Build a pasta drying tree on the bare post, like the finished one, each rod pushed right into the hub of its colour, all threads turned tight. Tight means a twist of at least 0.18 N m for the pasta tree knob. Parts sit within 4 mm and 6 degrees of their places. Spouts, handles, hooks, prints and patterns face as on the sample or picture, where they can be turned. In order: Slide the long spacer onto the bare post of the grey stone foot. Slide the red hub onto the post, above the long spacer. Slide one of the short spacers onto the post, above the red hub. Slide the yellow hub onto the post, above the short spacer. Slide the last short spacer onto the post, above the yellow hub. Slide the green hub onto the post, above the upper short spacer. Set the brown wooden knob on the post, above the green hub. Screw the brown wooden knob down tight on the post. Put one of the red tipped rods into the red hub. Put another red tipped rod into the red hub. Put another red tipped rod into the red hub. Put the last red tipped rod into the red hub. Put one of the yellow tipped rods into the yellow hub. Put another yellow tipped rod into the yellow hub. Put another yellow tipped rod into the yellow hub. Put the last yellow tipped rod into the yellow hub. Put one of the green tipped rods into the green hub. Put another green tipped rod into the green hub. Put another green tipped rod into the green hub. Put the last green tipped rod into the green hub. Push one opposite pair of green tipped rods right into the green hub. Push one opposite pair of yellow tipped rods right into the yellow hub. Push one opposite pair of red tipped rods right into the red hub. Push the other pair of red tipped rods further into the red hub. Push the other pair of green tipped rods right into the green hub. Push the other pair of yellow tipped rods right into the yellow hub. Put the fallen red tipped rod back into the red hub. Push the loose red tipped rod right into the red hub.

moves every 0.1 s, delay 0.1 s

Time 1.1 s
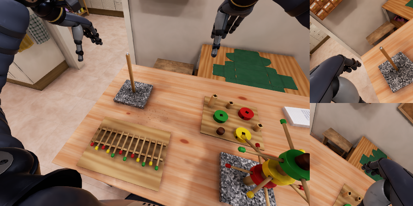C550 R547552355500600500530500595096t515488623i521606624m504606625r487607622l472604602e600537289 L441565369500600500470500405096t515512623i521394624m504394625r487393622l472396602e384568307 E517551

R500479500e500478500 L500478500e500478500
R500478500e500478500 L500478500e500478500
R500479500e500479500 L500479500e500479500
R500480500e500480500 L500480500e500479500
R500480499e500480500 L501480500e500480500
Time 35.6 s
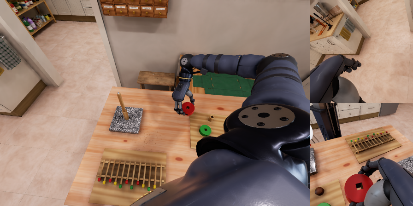C553 R541640349543585471425516436059t514509624i524583625m506584625r490543556l478541551e592568335 L356566271500600500558500418096t515512623i521394624m504394625r487393622l472396602e371566187 E465553

R445479506501523504500
R445479506500524504500
R446479507500524505500e490499507
R446479508499524505500
R446480509499524505500
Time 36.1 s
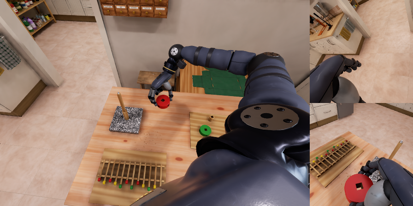C553 R506627352518589457403511480059t514509624i524583625m506584625r490543556l478541551e586569339 L356566271500600500558500418096t515512623i521394624m504394625r487393622l472396602e371566187 E465553

R446481510498525505500
R446482510498526505500
R447483510498526504500
R449486511498526503500
R453491511499526503500
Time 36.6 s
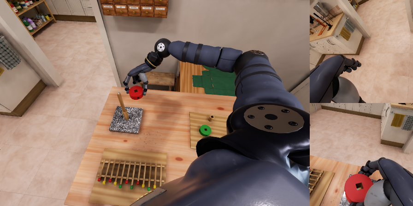C553 R478617357492587452403503522059t514509624i524583625m506584625r490543556l478541551e577570344 L356566271500600500558500418096t515512623i521394624m504394625r487393622l472396602e371566187 E465553

R462499509500524502500e484497507
R473505507500521501500
R485508504500515501500t502519498
R494509501500509501500
R499506500
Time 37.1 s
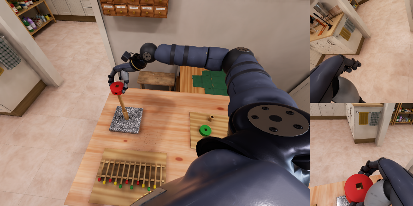C553 R456615362468585459422501563059t515509624i524583625m506584625r490543556l478541551e569570347 L356566271500600500558500418096t515512623i521394624m504394625r487393622l472396602e371566187 E465553

hold
hold
hold
hold
R501502500
R501505500
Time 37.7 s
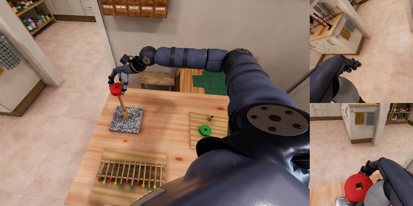C553 R456617362466585460424500565059t515509624i524583625m506584625r490543556l478541551e569571347 L356566271500600500558500418096t515512623i521394624m504394625r487393622l472396602e371566187 E465553

R501507500500500499500
R501509499
R500510499
R500509500
R500505500
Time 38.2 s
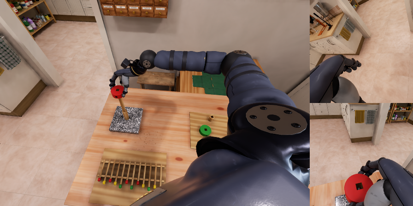C553 R456621362467586460424501565059t515509624i524583625m506584625r490543556l478541551e568573347 L356566271500600500558500418096t515512623i521394624m504394625r487393622l472396602e371566187 E465553

R501504500
R501502500
hold
hold
hold
R501509500
